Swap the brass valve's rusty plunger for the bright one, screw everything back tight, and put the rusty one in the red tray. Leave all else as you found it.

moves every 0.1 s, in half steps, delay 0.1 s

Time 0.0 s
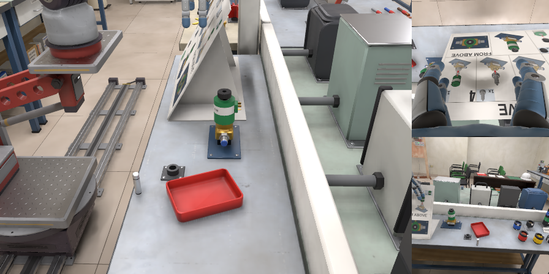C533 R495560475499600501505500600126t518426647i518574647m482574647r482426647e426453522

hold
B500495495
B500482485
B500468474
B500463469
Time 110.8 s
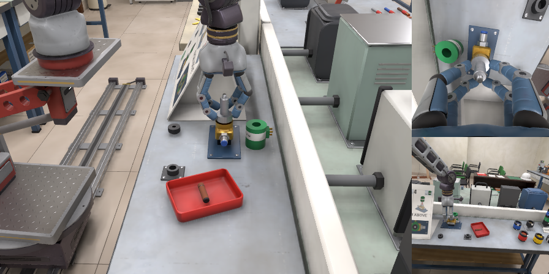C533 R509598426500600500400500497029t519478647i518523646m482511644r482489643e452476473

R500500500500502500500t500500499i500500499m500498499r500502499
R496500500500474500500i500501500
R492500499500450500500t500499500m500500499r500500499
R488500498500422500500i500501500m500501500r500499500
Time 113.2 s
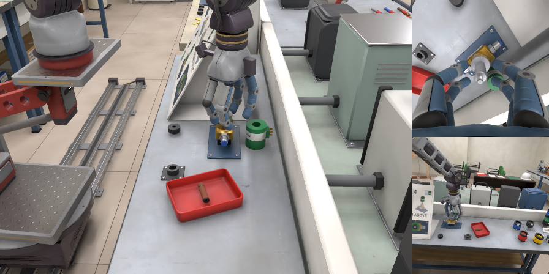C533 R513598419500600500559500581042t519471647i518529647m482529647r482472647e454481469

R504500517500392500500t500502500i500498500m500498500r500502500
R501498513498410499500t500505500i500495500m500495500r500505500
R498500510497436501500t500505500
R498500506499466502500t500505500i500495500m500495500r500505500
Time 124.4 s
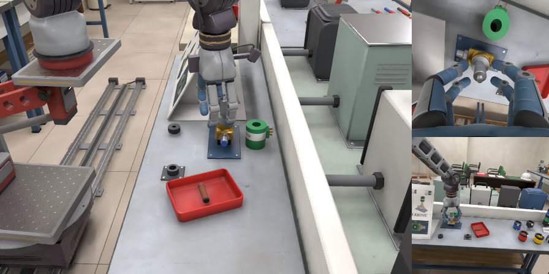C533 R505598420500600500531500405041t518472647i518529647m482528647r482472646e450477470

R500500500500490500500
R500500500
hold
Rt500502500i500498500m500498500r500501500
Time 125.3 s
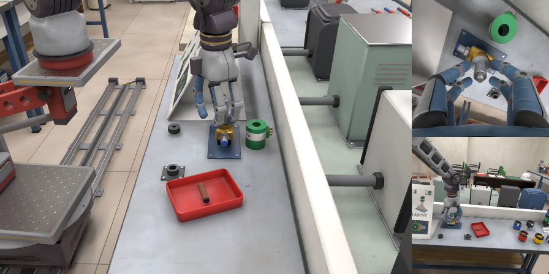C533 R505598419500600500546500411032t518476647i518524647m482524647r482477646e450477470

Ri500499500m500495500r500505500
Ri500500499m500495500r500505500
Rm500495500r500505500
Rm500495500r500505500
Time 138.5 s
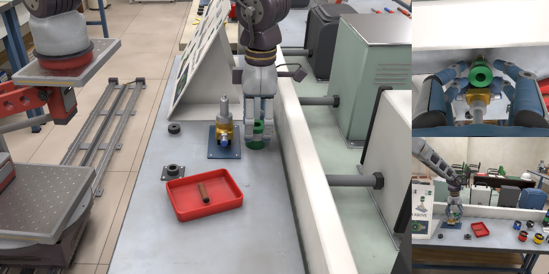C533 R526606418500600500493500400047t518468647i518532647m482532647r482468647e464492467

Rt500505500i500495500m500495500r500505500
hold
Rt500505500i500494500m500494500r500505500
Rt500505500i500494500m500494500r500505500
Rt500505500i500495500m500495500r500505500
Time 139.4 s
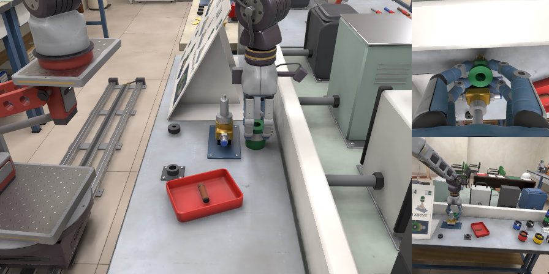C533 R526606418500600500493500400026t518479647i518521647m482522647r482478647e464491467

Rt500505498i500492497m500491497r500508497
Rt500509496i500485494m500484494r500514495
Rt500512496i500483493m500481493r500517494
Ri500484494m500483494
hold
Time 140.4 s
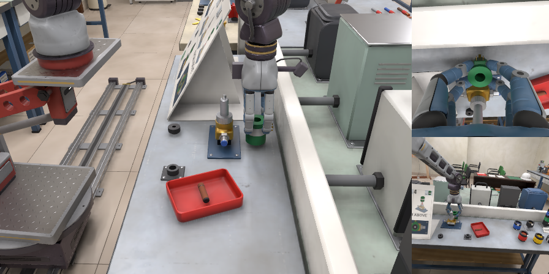C533 R526602418500600500493500400022t519481646i518518646m482519646r482480646e462489468

R483408504
R474408505
R458416508
R448430508500498500500
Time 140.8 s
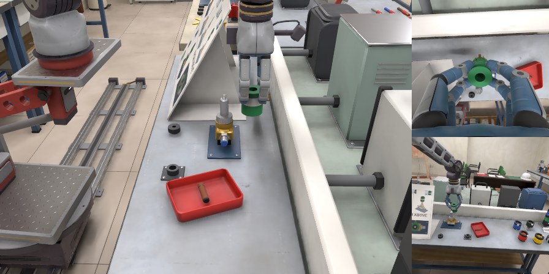C533 R522583419500600500493500400022t519481646i518518646m482519646r482480646e456480472

R444454511
R451480511
R467502507
R484512502
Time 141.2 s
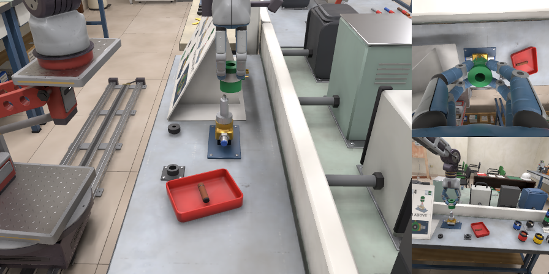C533 R511573421500600500494500400022t519481646i518518646m482519646r482480646e446470477

R496514500
R498508499
hold
hold
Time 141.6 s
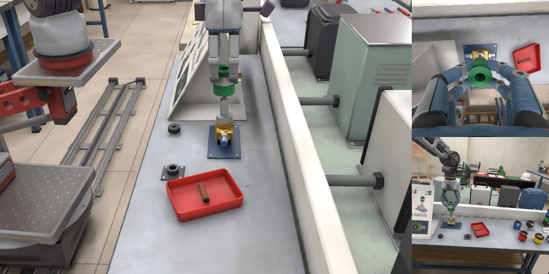C533 R509575421500600500494500400022t519481646i518518646m482519646r482480646e445470477

hold
R500502500
R502504501
R502510501
R500514500
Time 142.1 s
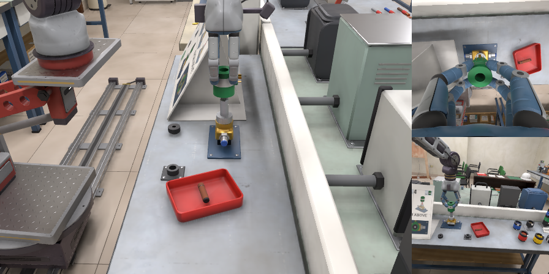C533 R509576421500600500494500400022t519481646i518518646m482519646r482480646e445470477

R500516500
R500516500
R500516500
R500514500
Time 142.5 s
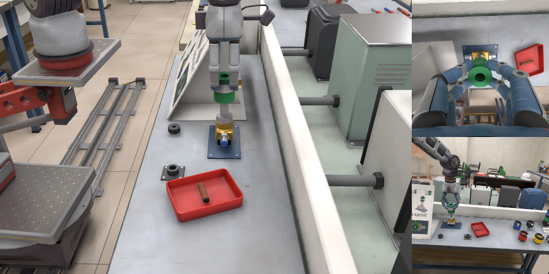C533 R509580421500600500494500400022t519481646i518518646m482519646r482480646e447471476

R500512500
R500510500
R500508500i501486495m501485495r501517494
R500506500
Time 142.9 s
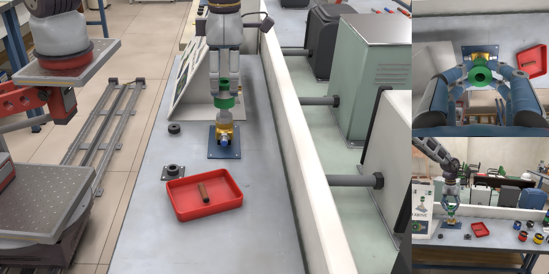C533 R509583421500600500494500400022t519481646i518518646m482519646r482480646e447472475

hold
hold
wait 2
R500500500
R500504500
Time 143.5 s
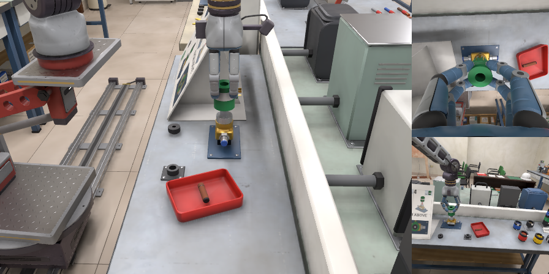C533 R509583421500600500494500400022t519481646i518519646m482520646r482480646e448473475

R500510500i501485495m501484494r501516494
R500518500
R500526500
R500526500
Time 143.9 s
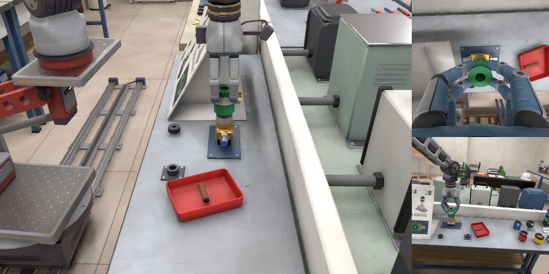C533 R509587421500600500494500400022t519481646i518519646m482519646r482480646e448473474

R500520500
R500516500
R500514500t500508497i501489496m501488496r501512496
Rt500503499i500496499m500496499r500504499
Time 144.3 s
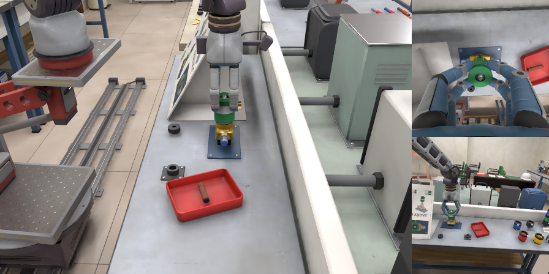C533 R509591421500600500494500400022t519481646i518519646m482520646r482480646e450475473

Rt500499500i500501500m500501500r500499500
hold
Rt500499500r500499500
Rt500499500i500501500m500501500
Rt500497500i500503500m500503500r500497500
Rt500492500i500508500m500507500r500493500
Rt500489500i500513500m500512500r500488500
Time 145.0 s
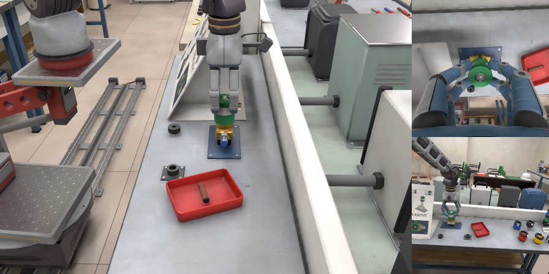C533 R509592421500600500494500400029t519477646i518522647m482523647r482477647e450476473

Ri500510500m500509500r500491500
Rt500496500i500505500m500505500r500496500
hold
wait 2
R500482500
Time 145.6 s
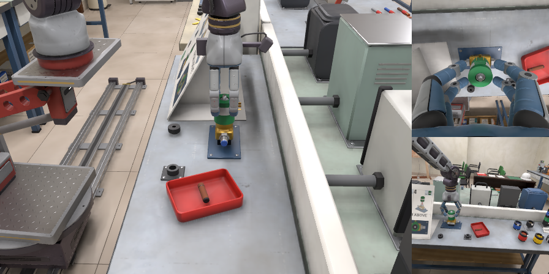C533 R509592421500600500494500400049t519468646i518532647m482532647r482468647e450476473

R500462500500498500500t500502500i500498500m500498500r500502500
R497450501500486500500t500505500i500495500m500495500r500505500
R495452502500468500500i500495500
R481460504500442500500t500502500r500503500
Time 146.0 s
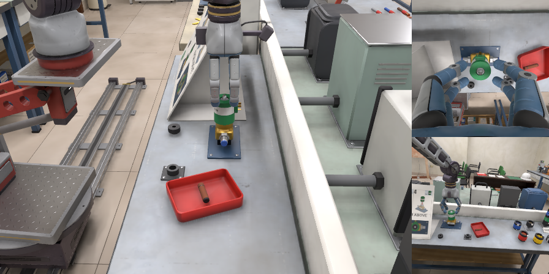C533 R509585421500600500498500400045t519470646i518531647m482531647r482469647e448473475

R467474507499418502500t500505499i500491498m500491498r500509498
R453490512499408502500t500501500i500498500m500498500r500502500
R442506512500406500500t500506499i500492498m500492498r500508498
R435526513500404500500t500499501i500503501m500503501r500497501
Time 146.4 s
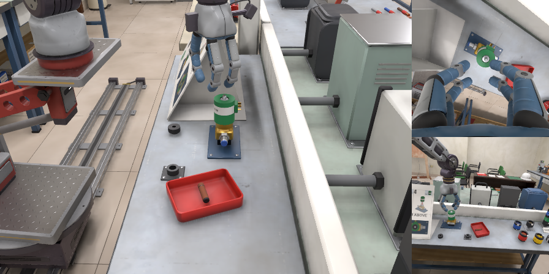C533 R502579423500600500551500414033t519475646i518524646m482524646r482476646e442468478

R433542517499406502500
R439560515499412502500
R446572511499420502500
R460574508499434502500
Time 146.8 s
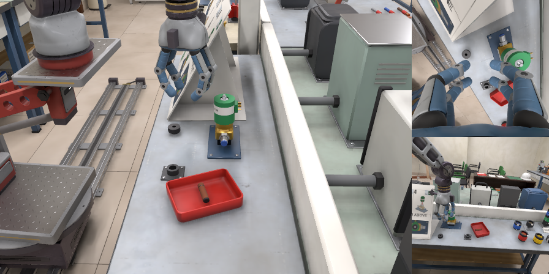C533 R488588426501600500594499467036t519474647i518526647m482526647r482474646e437465478

R474564507499450502500
R483548504500466500500
R491532501500480500500
R496516500500490500500
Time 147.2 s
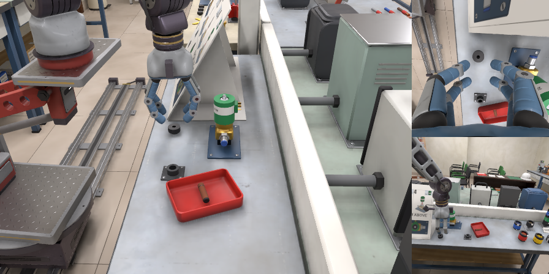C533 R482602428500600500600500506037t519474647i518526647m482526647r482474647e439468474

R499510502
R500502500500498500500
R500502500
hold
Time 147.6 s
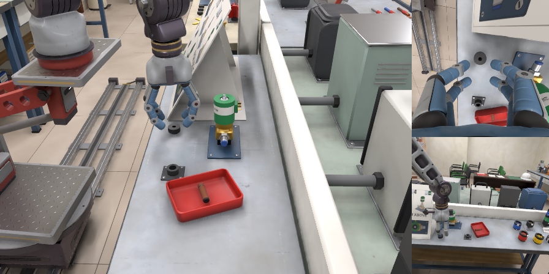C533 R481604428500600500599500512037t519474647i518526647m482526647r482474647e440469473

hold
hold
R500506500
R499514502
R499518502
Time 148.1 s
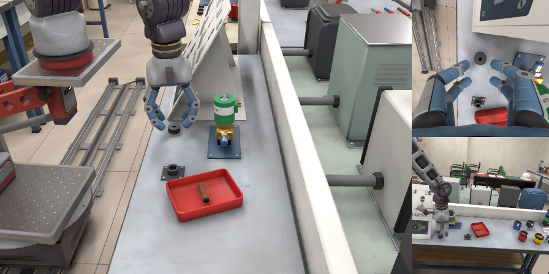C533 R481605428500600500599500512037t519474647i518526647m482526647r482474647e440469472

R500516500
R500520500
R500524500
R500524500
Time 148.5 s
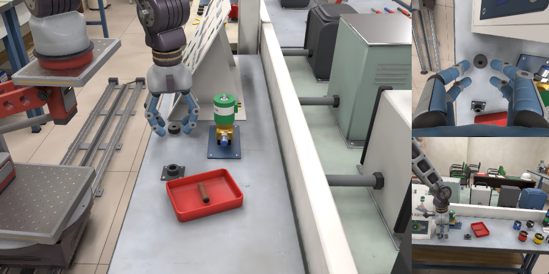C533 R481609428500600500599500512037t519474647i518526647m482526647r482474647e441471471

R500518500
hold
hold
Rt500503500i500498500m500498500r500502500
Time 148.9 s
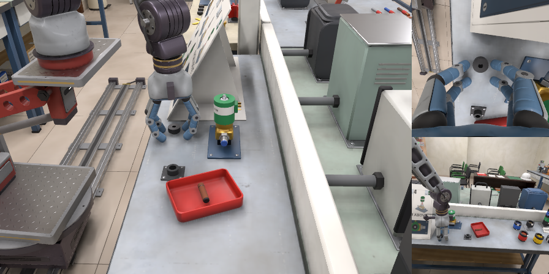C533 R481612428500600500599500512037t519474647i518526647m482526647r482474647e443473469

Rt500506500i500495500m500495500r500505500
hold
Rt500506500i500495500m500495500r500505500
Ri500495500m500495500r500505500
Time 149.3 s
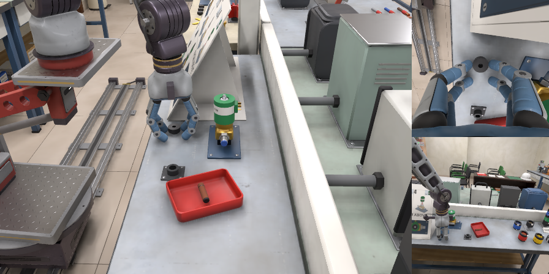C533 R481612428500600500599500512027t519479647i518522647m482522647r482478647e443473469

Rt500503499i500496499m500496499r500504499
Rt500509497i500487496m500488496r500511496
Rt500515494i500479491m500481492r500518492
Rt500516493i500477490m500481491r500519492
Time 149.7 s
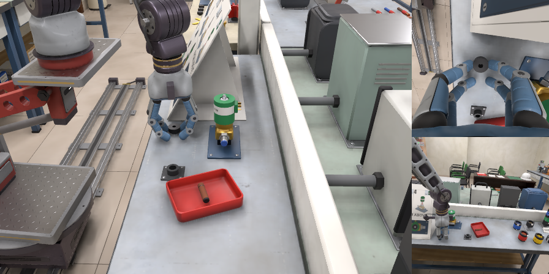C533 R481612428500600500599500512023t519482647i518520647m482514645r482486645e443473469

Rt500518493i500475490m500485494r500515494
Rt500516493i500477491m500492497r500508497
Rt499515494i500479492m500494498r500506498
Rt499514495i500481493m500496499r500504499
